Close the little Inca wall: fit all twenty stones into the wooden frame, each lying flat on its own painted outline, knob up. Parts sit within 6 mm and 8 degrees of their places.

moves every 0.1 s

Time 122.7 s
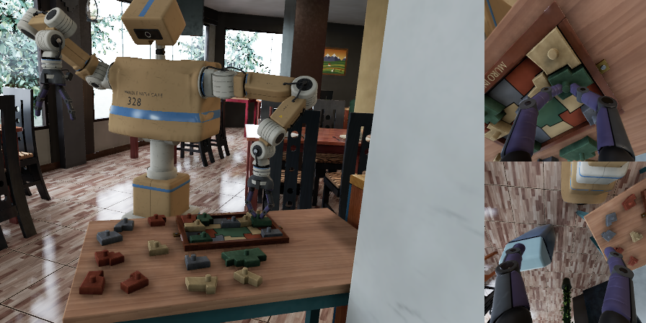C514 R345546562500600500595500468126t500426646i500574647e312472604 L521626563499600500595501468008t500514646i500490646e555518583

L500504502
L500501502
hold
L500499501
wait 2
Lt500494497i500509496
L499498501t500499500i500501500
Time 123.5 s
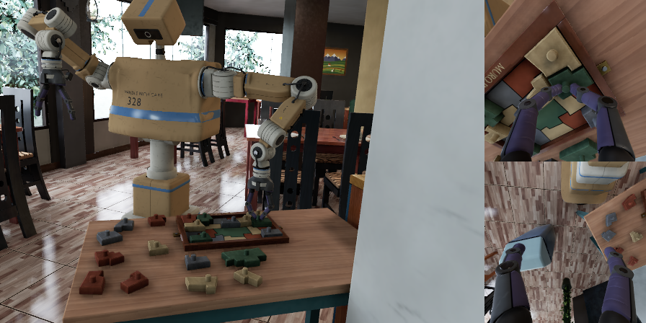C514 R345546562500600500595500468126t500426646i500574647e312472604 L521627563499600500595501468009t500515646i500489646e555518583

L499495501t500502500i500498500
L499490500t500504500i500496500
L498482498499499500500t500510500i500488500
L495478494500498500500t500517500i500481500
L488483483500495500500t500512500i500484500
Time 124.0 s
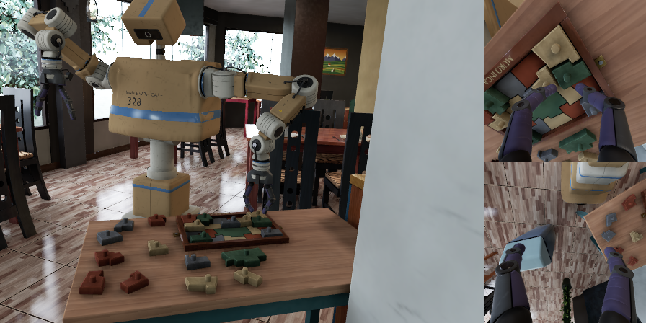C514 R345545563500600500595500468126t500426646i500574647e312472604 L519620560499600500596501471036t500528646i500475647e556517585

L481491470500492500500i500491500
L474496459500489500500
L469498452500486499500
L468498451500486499500
L468497450500486500500
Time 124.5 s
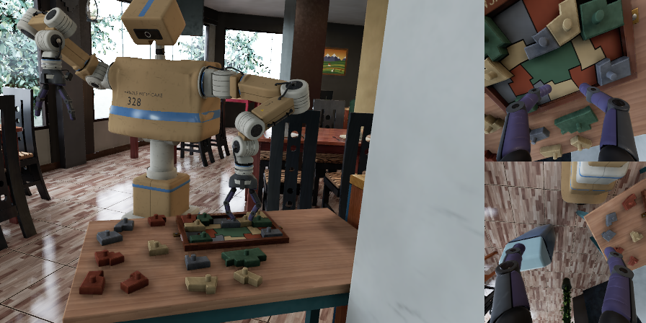C514 R345546562500600500595500468126t500426646i500574647e312472604 L504619536500600500600500493045t500531646i500470647e545520561

L468498450500486500500e463502455
L468498450499486500500e461500459
L467497448499486500500e458500463
L468498450500486500500
L467498449499486500500
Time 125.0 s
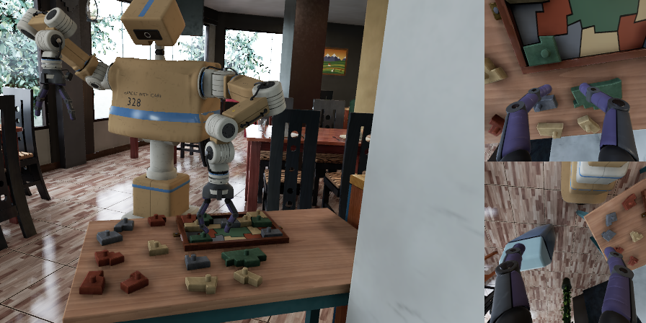C514 R345546562500600500595500468126t500426646i500574647e312472605 L487619510500600501598500518045t500531646i500470647e522521540

L469498452499486500500
L472498456499488500500
L477500464499490500500
L486503478499493499500
L493505489498497499500
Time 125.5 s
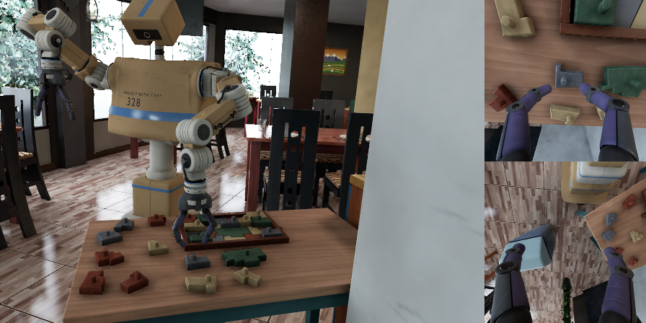C514 R345546562500600500595500468126t500426646i500574647e312472605 L473620489500600501593500538045t500531646i500470647e496525531

hold
L501500500499500500500
hold
hold
hold
hold
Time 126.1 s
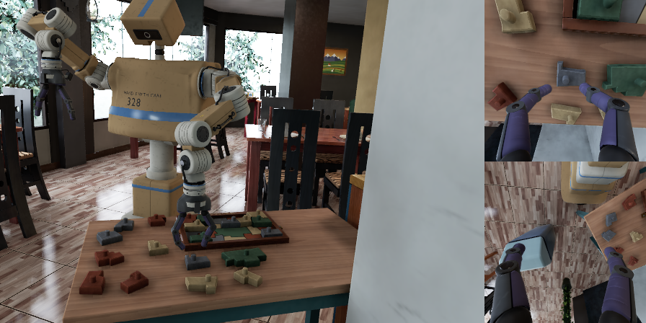C514 R345546562500600500595500468126t500426646i500574647e312472605 L473621488500600500592500538045t500531646i500470647e494526531

L500498503
hold
hold
hold
L501500502t500495500i500505500
L501503502
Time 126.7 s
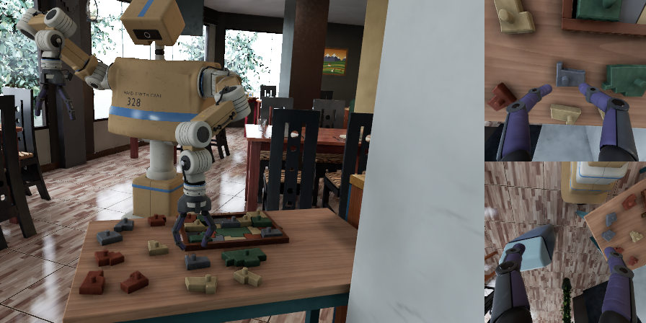C514 R345546562500600500595500468126t500426646i500574647e312472605 L473622488500600500592500538041t500529646i500472647e494526531

L501506502i500505500
L500508501t500495500i500505500
L500509501i500505500
L500509502t500496500i500505500
L500509502t500496500i500505500
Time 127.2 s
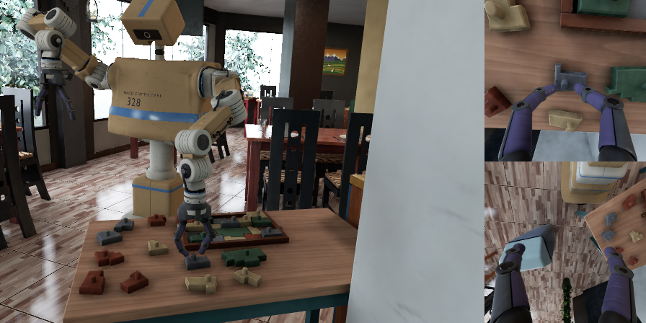C514 R345546562500600500595500468126t500426646i500574647e312472605 L473627488500600500592500538027t500522646i500479647e492529532

L500507502t500496500i500505500
L500503502t500496500i500505500
L500501502t500496500i500505500
Lt500496500i500505500
Lt500496500i500505500
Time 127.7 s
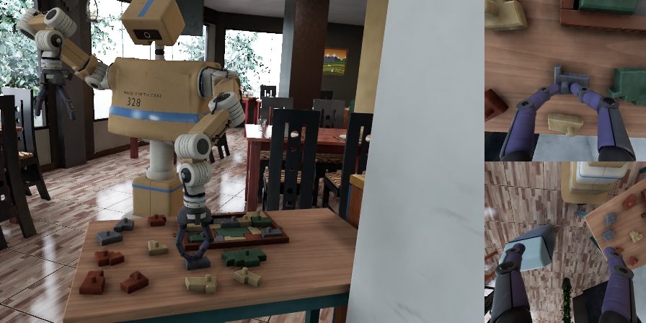C514 R345546562500600500595500468126t500426646i500574647e312472605 L473629488500600500592500538014t500516646i500486647e490531532

Lt500496500i500505500
Lt500498500i500505500
Lt500496498i500507497
Lt500491496i500514493
Lt500487494i500519490
L500496502i500518491
L500493502t500487495
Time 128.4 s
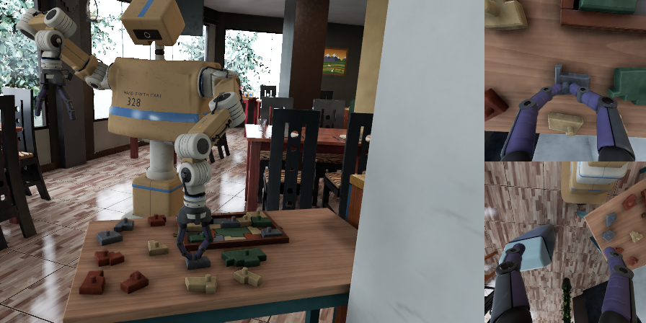C514 R345546562500600500595500468126t500426646i500574647e312472605 L473629488500600500592500538008t500514645i500489646e491531532

L500489503
L500479505500502500500
L499471509500506500500
L497472519500516500500e521477501
L495478529501528500500
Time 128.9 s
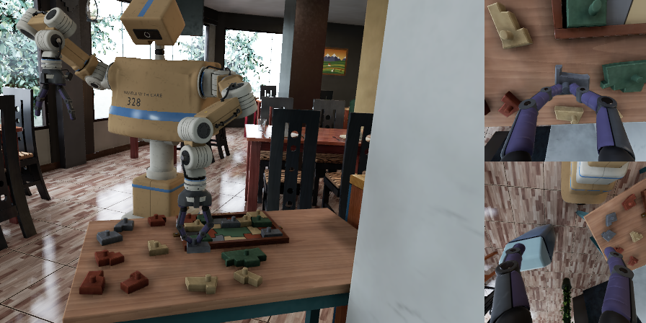C514 R345546562500600500595500468126t500426646i500574647e312472605 L473619491500600499596500527008t500514646i500489646e499523532

L493486539501538499500
L492494546500545499500
L492498548501547500500
L491499549501549500500
L491499548501548500500
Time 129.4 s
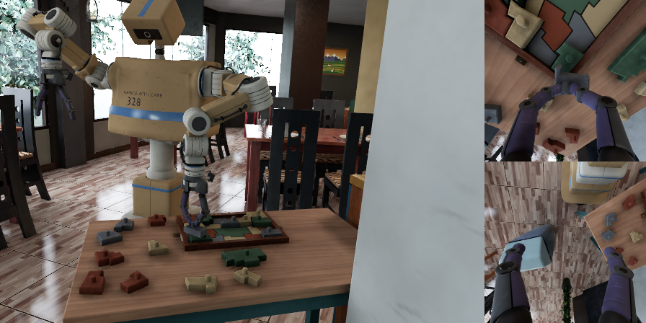C514 R345546562500600500595500468126t500426646i500574647e312472605 L469616517500600499580500440008t500514646i500489646e511518535

L491499546501546499500e501495500
L492502542501541499500
L493505534501533500500
L496508523501522500500
L498507511500511500500
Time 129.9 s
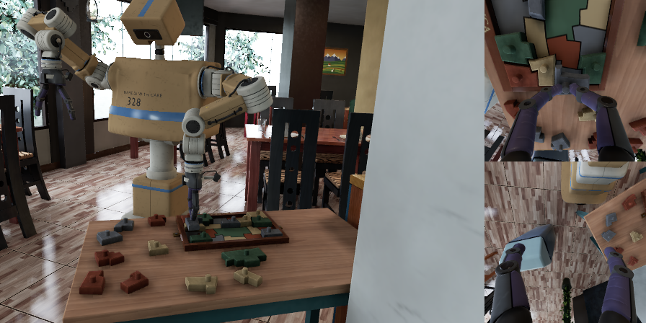C514 R345546562500600500595500468126t500426646i500574647e312472605 L466619535500600500530500405008t500514646i500489646e511519535

L499504505
hold
hold
hold
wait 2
L499498500
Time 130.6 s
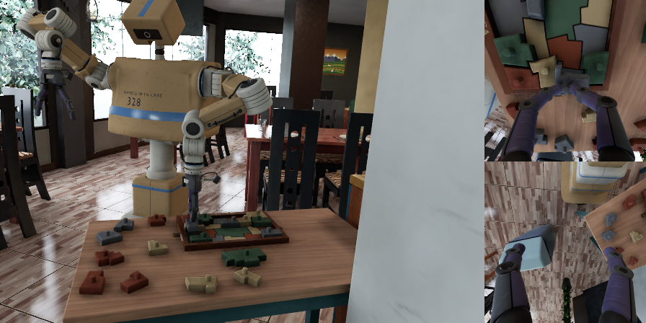C514 R345546562500600500595500468126t500426646i500574647e312472605 L466620536500600500529500404008t500514646i500489646e510520535

hold
hold
hold
L500499501499500499500
L499500502
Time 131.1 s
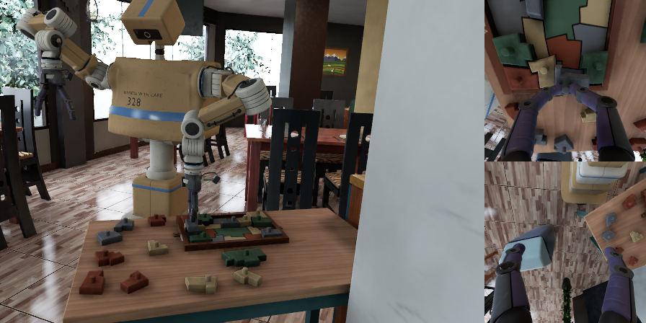C514 R345546562500600500595500468126t500426646i500574647e312472605 L466620535500600499529499404008t500514646i500489646e510520534

L499503502499501499500
L500505502498501499500
L500508502
L500510501
L500510501
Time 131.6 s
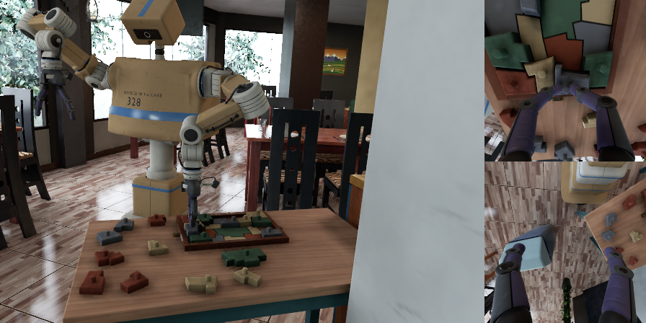C514 R345546562500600500595500468126t500426646i500574647e312472605 L466625536502600498528497404008t500514646i500489646e508523534

L499508501
L499505501
L499502501
hold
hold
Lt500490496i500513495
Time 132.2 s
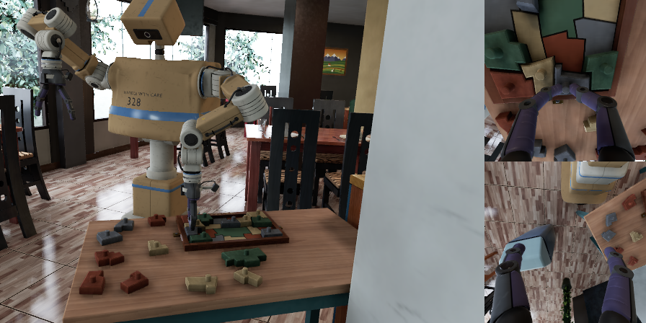C514 R345546562500600500595500468126t500426646i500574647e312472605 L465627536502600497528497404008t500514646i500489646e507525534

L500497501t500497499i500505499
L500493501t500501500i500499500
L499488502t500503500i500497500
L496481504500503500500t500505499i500495499
L490477507500508500500t500517499i500482499
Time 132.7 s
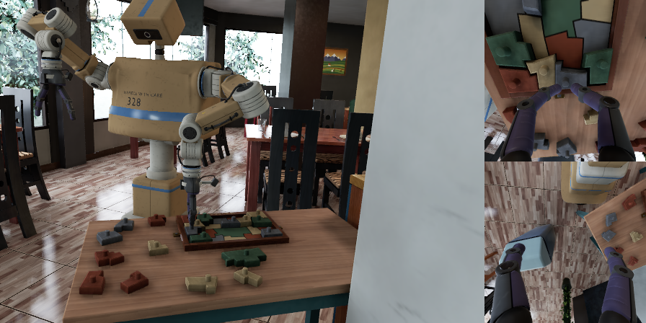C514 R345546562500600500595500468126t500426646i500574647e312472605 L464621536501600497524497403017t500519646i500485646e508522534

L476484516501519499500t500514500i500483500e476491491
L462493524501530499500e457496488
L451497531501538500500e443501490
L447498533501541500500
L450499532501539500500
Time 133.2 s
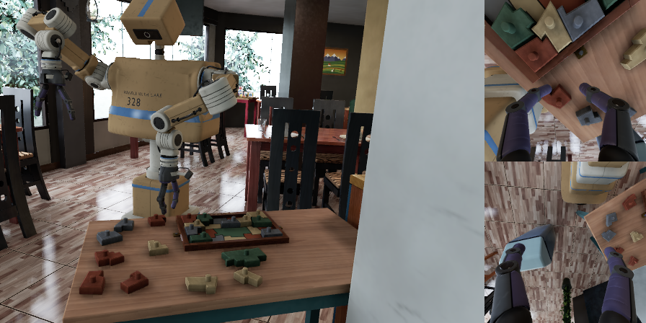C514 R345546562500600500595500468126t500426646i500574647e312472605 L441619551500600499462499407045t500531646i500470646e483521530

L459500528501533500500
L472503520501522500500
L486506510501511500500
L496504503
L500501501500501501500
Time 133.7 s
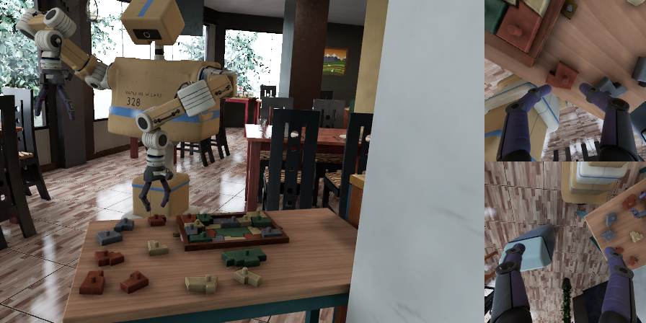C514 R345546562500600500595500468126t500426646i500574647e312472605 L431621558500600500437500422045t500531646i500470646e467524532

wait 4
L501499501
hold
hold
L501501501t500495500i500505500
L501503501
